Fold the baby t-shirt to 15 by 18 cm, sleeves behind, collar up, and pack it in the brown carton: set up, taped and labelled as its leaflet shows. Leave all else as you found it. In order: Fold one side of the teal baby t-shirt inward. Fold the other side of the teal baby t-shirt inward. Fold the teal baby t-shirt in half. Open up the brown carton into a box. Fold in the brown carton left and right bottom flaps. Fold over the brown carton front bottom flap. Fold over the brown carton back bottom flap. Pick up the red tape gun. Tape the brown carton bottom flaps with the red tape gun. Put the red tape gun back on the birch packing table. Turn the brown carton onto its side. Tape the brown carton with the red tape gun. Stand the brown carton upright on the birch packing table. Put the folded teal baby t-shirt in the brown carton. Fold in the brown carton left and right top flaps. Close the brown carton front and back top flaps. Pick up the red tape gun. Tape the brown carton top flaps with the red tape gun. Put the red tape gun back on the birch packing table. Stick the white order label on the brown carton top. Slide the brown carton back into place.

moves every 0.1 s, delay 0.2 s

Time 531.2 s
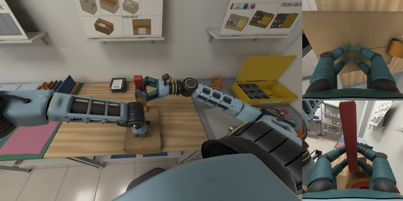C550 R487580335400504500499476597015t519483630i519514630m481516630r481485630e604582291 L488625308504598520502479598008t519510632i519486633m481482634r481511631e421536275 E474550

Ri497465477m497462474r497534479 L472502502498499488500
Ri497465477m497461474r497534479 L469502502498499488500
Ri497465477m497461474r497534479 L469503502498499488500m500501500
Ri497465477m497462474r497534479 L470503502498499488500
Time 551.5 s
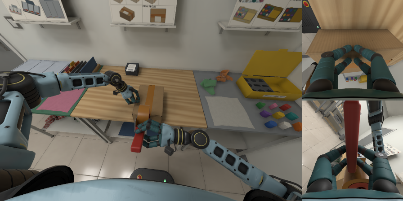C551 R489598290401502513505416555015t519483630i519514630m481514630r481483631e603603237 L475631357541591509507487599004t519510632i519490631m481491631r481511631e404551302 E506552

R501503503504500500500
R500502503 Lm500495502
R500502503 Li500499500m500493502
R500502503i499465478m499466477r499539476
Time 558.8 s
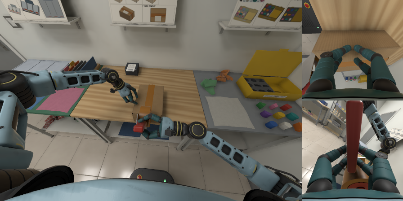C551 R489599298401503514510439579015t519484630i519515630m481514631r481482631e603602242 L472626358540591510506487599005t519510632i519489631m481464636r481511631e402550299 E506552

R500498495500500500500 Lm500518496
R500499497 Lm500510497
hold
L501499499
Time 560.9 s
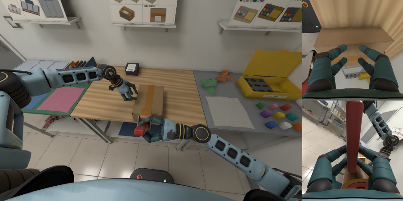C551 R492597295401505515509441580015t519484630i519515630m481513631r481482631e607599240 L472621359543589511508484598028t519522632i519478632m481478631r481522632e400548298 E506552

R523476503499498495500 L515491505509506490500
R525476504499498494500 L516490506510506489500
R528476506499498494500 L516489507511507488500
R530477507499498494500 L516488508512507488500
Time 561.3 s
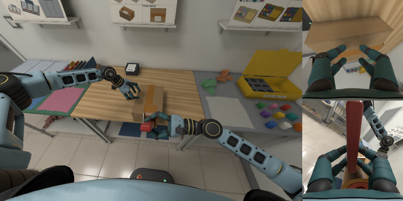C551 R498590296401510512504442581015t519484630i519515630m481514631r481482631e612592242 L477619360552584516511475596030t519523632i519477632m481477631r481523632e399550297 E506552

R531480509498497493500e516474501 L516487509514506488500
R531483510498497493500 L516486510515504488500
R532487512498497492500 L516485511516503488500
R533489514498497491500 L515483512517502489500
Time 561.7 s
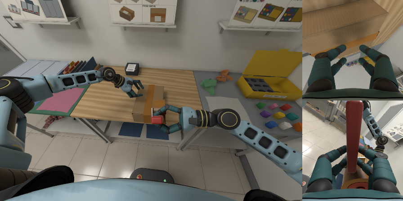C551 R508583298402518510498444583015t519484630i519515630m481513631r481482631e618584242 L483615363564574521515461591030t519523632i519477632m481477631r481523632e398554296 E506552

R533491516497496490500 L514482513518501489500
R533493519497496489500 L512482514518500489500
R533494523496496488500 L509484515518499490500
R533495525496496488500 L506484516518497492500
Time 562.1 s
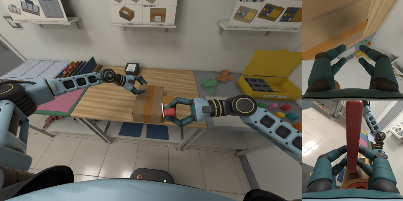C551 R518580302404527505489448585015t519484630i519515630m481514631r481482631e621577243 L488610368573560531511444582030t519523632i519477632m481477631r481523632e397557296 E506552

R533495527496496488500 L504485517518494494500
R533495528497496488500 L503485518518493495500
R533496528497496488500 L503487518518492496500
R532497528497496488500 L504489517518491496500
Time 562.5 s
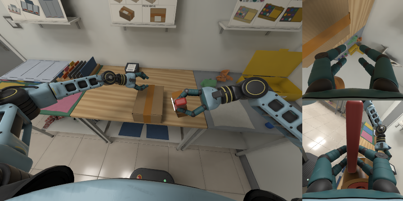C551 R529579310408539499479454586015t519484630i519515630m481514631r481482631e621575248 L491605373577546544503428569030t519523632i519477632m481477631r481523632e397561295 E506552

R531498528497496489500 L504492516517490498500
R530499527497497489500 L502495516516489500500
R530499527497497489500 L496498518515487503500
R529500527497497489500 L491500519514485505500e522475514
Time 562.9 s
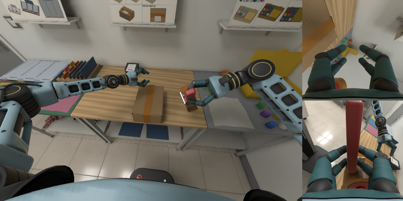C551 R540578319414550492470461587015t519484630i519515630m481514631r481482631e618574257 L492601380574532559494416554030t519523632i519477632m481477631r481524632e399557297 E506552

R528500528497496489500 L489501517513485506500e520488512
R527500528497496489500 L489502514512485507500e516495509
R527501528497496489500 L490504510510485509500e513499507
R526501528498497490500 L491505507507485510500e513501507
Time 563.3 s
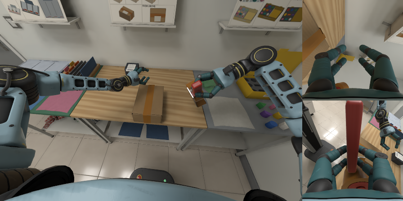C551 R550578328420559487462469587015t519484630i519515630m481514631r481482631e614572266 L491601386564524573491408538030t519523632i519477632m481477631r481524632e406547302 E506552

R525501526498497490500 L491508504505486511500e511504506
R522501525498497491500 L491510503503487511500e511507506
R520502522498497491500t499522490i501464477m501465477r501540473e481476526 L491511502503488510500e509509505
R517502520498498491500e481476524 L491512501502489509500e508512505
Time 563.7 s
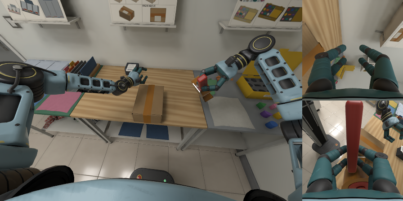C551 R559579337428566481456477587015t519484630i519515630m481514631r481483631e608567275 L487602390549522585495404528030t519523632i519477632m481477631r481524632e410547304 E506552

R516501518499498492500e481476522 L492511500502490508500e507512505
R514501516499498493500e479478520 L493511499502491507500e507512505
R511501514500498494500e479480519 L494509499502493506500e507511504
R509501511500499495500e481483515 L495508499501494505500e505510503
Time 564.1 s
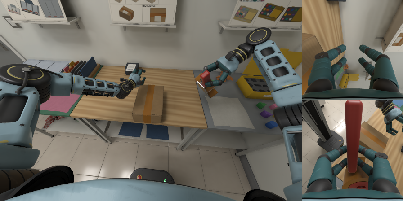C551 R566580344434571477452484586015t518484630i519515630m481514631r481483631e603560282 L484606391535524591502403525030t519523632i519477632m481477631r481524632e412550305 E506552

Re486487511 L496505499
hold
hold
hold
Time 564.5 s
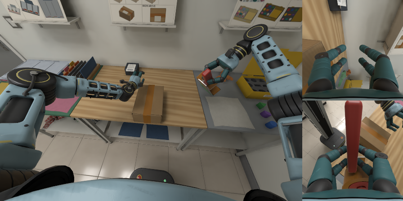C551 R569581349438574474450487585015t518484630i519515630m481514631r481483631e597555287 L483609391527525593506403524030t519523632i519477632m481477631r481524632e413553306 E506552

hold
R499499498501500499500
L499499499
L498499499
hold
R499498498501500499500
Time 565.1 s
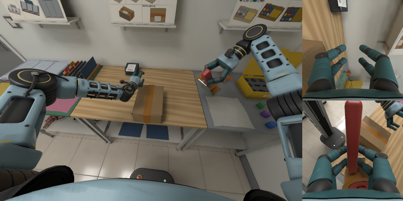C551 R569581349438574475450487585015t518484630i519515630m481514631r481483631e597555287 L483610391526525593506403524030t519523632i519477632m481477631r481524632e413553306 E506552

hold
hold
B502500501
B508500504
B517501510
